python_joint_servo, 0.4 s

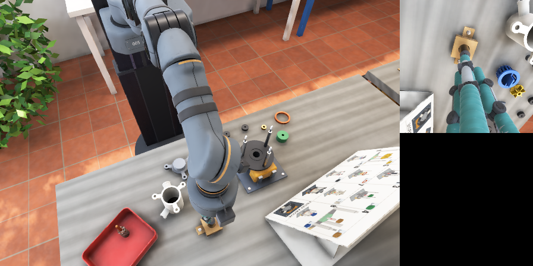R joints -8 12 72 46 -21 74 7, 720 -7 947, 0 0 -100, -50 -86 0, 20. Torso joints 885. Base. Camera 894 -88 1581, -55 20 -81, 39 92 -4
arm.servo_j([-0.145, 0.202, 1.249, 0.805, -0.363, 1.283, 0.114])
arm.gripper.move(0.020)
torso.move(0.885)
base.move(0.000, 0.000, 0.000)

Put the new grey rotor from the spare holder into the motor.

arm.servo_j([-0.142, 0.198, 1.343, 0.768, -0.338, 1.210, 0.140])
